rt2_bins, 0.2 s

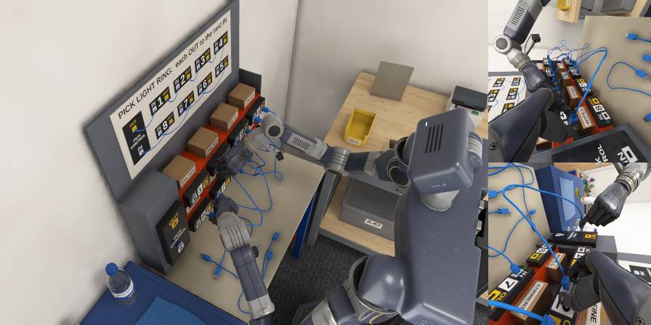R 643 -80 269, 71 4 -70, -9 100 -3, 22, tips 16 21 124, 15 73 125, 6 44 73, -10 41 64, -22 40 58. L 570 97 267, 71 0 -71, 0 100 0, 3, tips 15 -35 124, 16 -60 126, 6 -45 63, -10 -43 56, -22 -42 51. Base. Camera 194 637 1280, 30 -58 -76, -89 -46 1

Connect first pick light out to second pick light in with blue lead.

0 127 128 129 129 128 126 196 128 128 128 128 128 128 128 128 128 128 128 128 128 128 128 128 126 128 128 128 128 255 128 128 128 128 128 128 128 128 128 128 128 128 128 128 128 128 128 128
